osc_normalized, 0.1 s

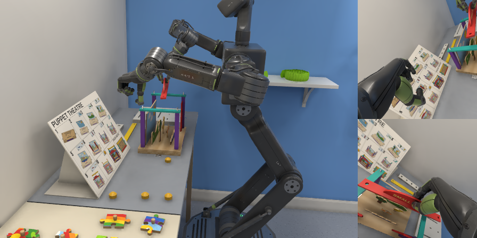R 363 32 1098, 2 -3 -100, 100 0 2, 1, tips 15 37 124, 24 52 126, 6 54 126, -10 42 58, -21 40 53. L 423 407 1101, 20 -17 -96, -73 63 -26, 26, tips 16 -18 107, 16 -76 108, 6 -43 74, -10 -40 66, -21 -39 59. Base. Camera 148 1484 1413, 9 -94 -32, -99 -11 2

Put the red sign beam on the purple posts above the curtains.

[-0.132, 0.026, -0.009, -0.006, 0.007, 0.001, 0.99, 0.000, 0.000, 0.000, 0.000, 0.000, 0.000, 0.000, 0.000, 0.000, 0.000, 0.000, 0.000, 0.000, 0.000, 0.000, -0.002, 0.001, 0.000, 0.000, 0.000, 0.000, 0.45, 0.000, 0.000, 0.000, 0.000, 0.000, 0.000, 0.000, 0.000, 0.000, 0.000, 0.000, 0.000, 0.000, 0.000, 0.000, 0.000, 0.000, 0.000]
